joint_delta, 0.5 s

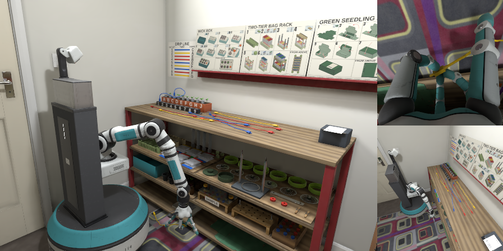R joints 62 65 95 1 20 -88, 303 -448 169, 0 -1 -100, 91 42 0, 12, tips 0 -15 132, 100 -33 140, 8 12 132, -8 11 132, -98 -32 141. Torso joints 202. Base. Camera -622 -1312 1173, 71 65 -27, 68 -74 2

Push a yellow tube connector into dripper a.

R522352603497548480488t500506495i500500500m499495497r501495498l498500499 B500500500
